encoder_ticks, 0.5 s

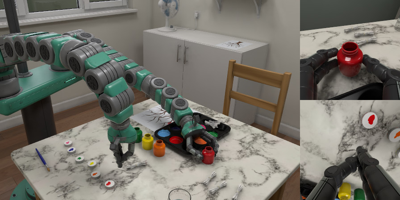R joints 13 25 -1 5 8 30 153, 814 -329 813, 1 13 -99, -97 -25 -5, 0, tips 0 17 141, 12 20 158, -12 20 158. L joints -5 35 -3 0 75 9 3, 1033 -114 771, 73 -61 -32, -65 -76 -5, 40, tips 0 29 146, 12 -29 146, -12 -28 146. Camera 1228 -961 1389, -41 80 -43, 89 46 0
2199,2329,2037,2099,2140,2384,3793,0,0,17,141,12,20,158,-12,20,158,1986,2445,2011,2048,2900,2150,2077,40,0,29,146,12,-29,146,-12,-28,146

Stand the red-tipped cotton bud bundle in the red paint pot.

2157,2327,2042,2101,2062,2382,4016,0,0,34,126,12,15,157,-12,15,157,1985,2445,2011,2048,2901,2150,2077,25,0,21,144,12,-22,145,-12,-23,145
